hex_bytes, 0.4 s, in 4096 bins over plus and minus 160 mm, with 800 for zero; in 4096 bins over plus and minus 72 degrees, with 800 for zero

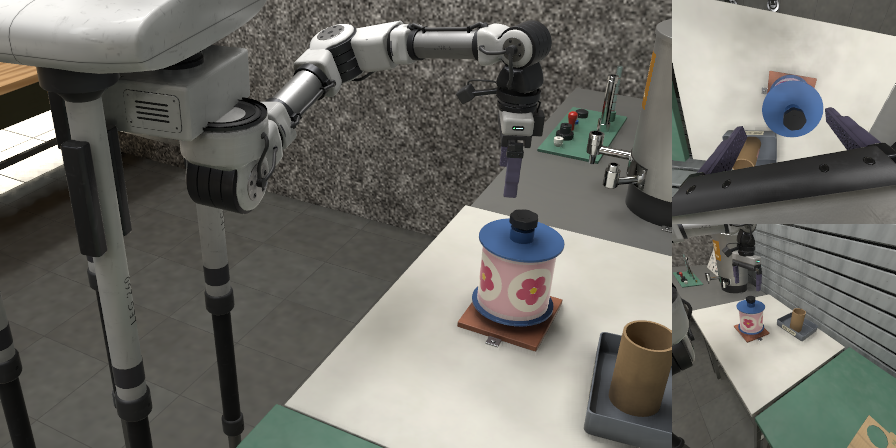R 294 567 1185, 0 100 0, 13 0 99, 110. Base. Camera 867, 0 49 87, 100 0 0

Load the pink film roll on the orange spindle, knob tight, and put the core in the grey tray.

8A57CF766800800800002800800800
